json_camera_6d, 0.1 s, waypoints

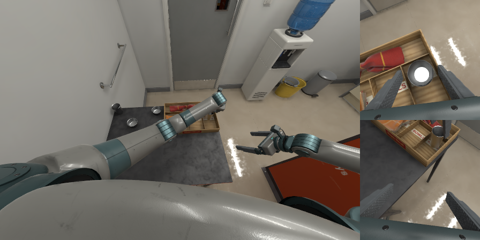R 379 118 688, -34 9 94, 78 -52 33, 126. L 229 -74 898, 9 13 99, 98 17 -11, 84. Base. Head 7 57. Camera 1625, 0 -54 -84
{"right": {"position": [0.379, 0.118, 0.688], "rotation": [-0.520, -0.848, -0.105, 0.785, -0.522, 0.334], "gripper": 0.126}, "left": {"position": [0.229, -0.074, 0.898], "rotation": [0.182, -0.977, 0.108, 0.979, 0.170, -0.115], "gripper": 0.084}, "base": [0.000, 0.000, 0.000], "head": [0.120, 0.999]}

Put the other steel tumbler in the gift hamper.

{"right": {"position": [0.379, 0.118, 0.688], "rotation": [-0.516, -0.851, -0.096, 0.789, -0.516, 0.333], "gripper": 0.126}, "left": {"position": [0.213, -0.093, 0.856], "rotation": [0.173, -0.979, 0.110, 0.981, 0.161, -0.109], "gripper": 0.084}, "base": [0.000, 0.000, 0.000], "head": [0.109, 0.995]}
